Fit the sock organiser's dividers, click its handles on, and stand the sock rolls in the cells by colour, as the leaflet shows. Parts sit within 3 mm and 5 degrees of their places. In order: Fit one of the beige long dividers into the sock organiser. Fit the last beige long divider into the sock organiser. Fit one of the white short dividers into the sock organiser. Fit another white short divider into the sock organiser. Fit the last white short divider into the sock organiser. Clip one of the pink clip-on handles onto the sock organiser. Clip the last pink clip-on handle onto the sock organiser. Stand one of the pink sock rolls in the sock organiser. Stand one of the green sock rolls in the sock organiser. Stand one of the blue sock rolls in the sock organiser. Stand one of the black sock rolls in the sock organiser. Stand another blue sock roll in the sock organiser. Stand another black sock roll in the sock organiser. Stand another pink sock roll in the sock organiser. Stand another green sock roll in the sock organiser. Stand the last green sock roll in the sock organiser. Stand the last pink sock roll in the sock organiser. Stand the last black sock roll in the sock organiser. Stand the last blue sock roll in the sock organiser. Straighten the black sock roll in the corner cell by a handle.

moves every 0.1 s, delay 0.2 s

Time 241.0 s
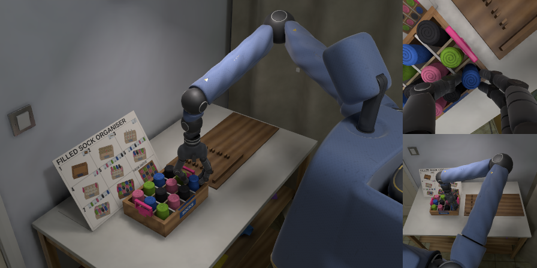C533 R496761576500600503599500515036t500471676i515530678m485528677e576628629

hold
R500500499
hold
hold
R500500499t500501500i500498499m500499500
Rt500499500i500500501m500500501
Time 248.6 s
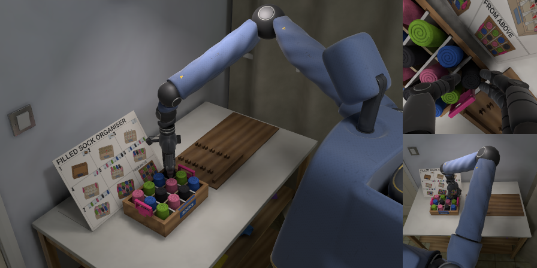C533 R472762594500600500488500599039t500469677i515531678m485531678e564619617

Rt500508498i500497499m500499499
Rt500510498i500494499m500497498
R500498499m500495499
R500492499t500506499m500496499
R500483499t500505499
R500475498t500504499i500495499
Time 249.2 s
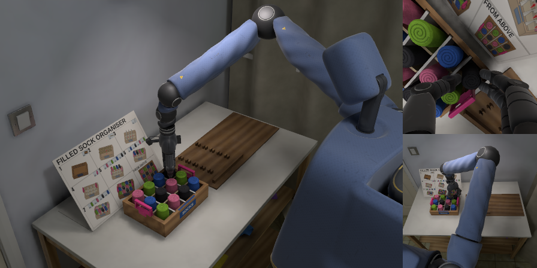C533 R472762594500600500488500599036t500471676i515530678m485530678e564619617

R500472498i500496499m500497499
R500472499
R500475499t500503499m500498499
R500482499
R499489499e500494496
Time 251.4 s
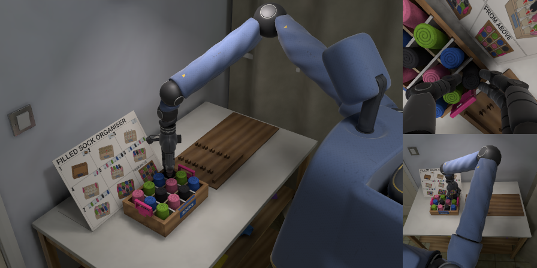C533 R472761594497600500488499599035t500471676i515529678m485529677e566617618

R500503499
hold
hold
R500499499
hold
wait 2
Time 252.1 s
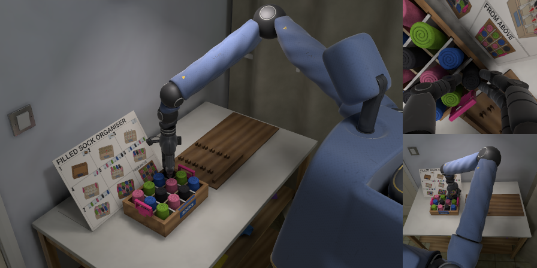C533 R472762594497600500488499599035t500472676i515529678m485529677e565619618

hold
R500499499
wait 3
Rt500501500i500499500m500499500
R501500498t500499500i500501500m500501500
Rt500498500i500502500m500502500
Rt500497500i500503500m500503500
R500500499t500496500i500504500m500504500
Rt500493500i500506500m500506500
Rt500493500i500505500
Ri500502500
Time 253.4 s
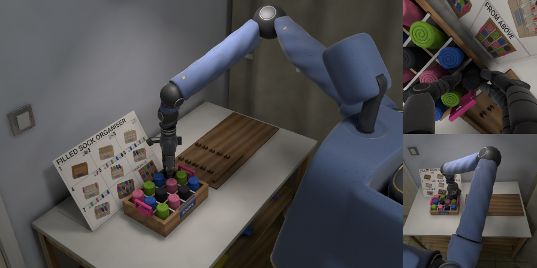C533 R472763594497600500488499599041t500468676i515533678m485532677e565619618

Rm500501501
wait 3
R500497499
R500494499
R500488498
R500482498t500499500i500501500m500501500
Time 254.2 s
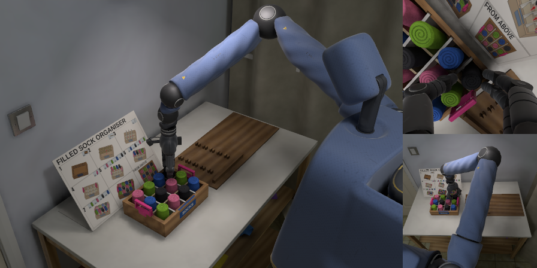C533 R472763594497600500488499599053t500462676i515537678m485537678e565619618

R500473499t500491500i500510500m500510500
R500465499t500487500i500514500m500514500
R499457498
R499452498t500494500
R500453499
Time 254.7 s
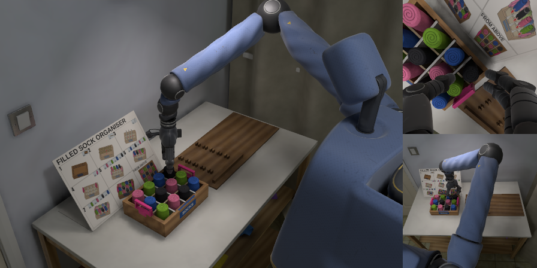C533 R472752594497600501488499599068t500454676i515544678m485544678e569612617

R500460499
R500472499
R499483499
R499492499
R500496498
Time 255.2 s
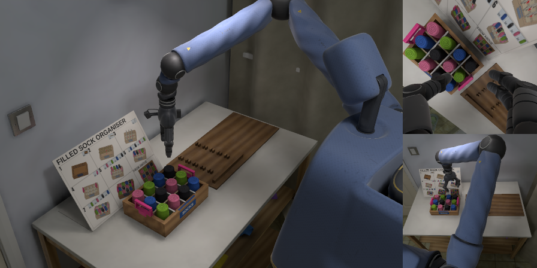C533 R472731594496600501488499599079t500449676i515550678m485550678e575600614

hold
hold
hold
hold
hold
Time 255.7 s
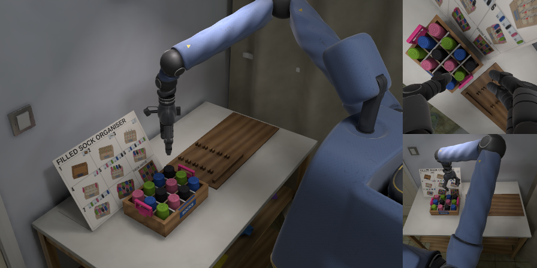C533 R472729593497600500488499599079t500449676i515550678m485550678e575599613

hold
hold
hold
hold
hold
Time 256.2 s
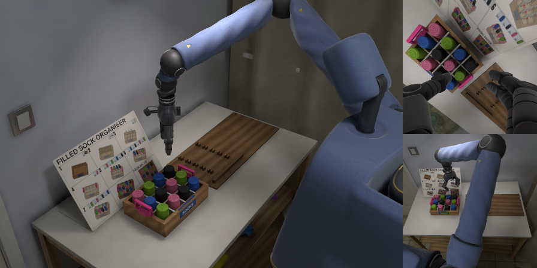C533 R472729593497600500488499599079t500449676i515550678m485550678e575599613

done
